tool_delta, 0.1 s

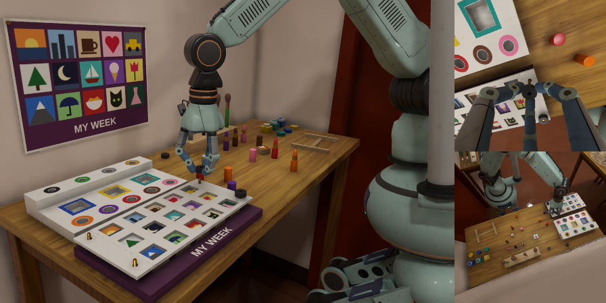R -47 290 723, -1 100 0, 99 1 11, 20, tips 0 -19 146, 16 8 146, -15 8 146. Base. Camera 370, 1 33 94, 100 -4 0

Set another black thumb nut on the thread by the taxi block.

R501500500500500500485t500507497i492494496m508494496 B500500500
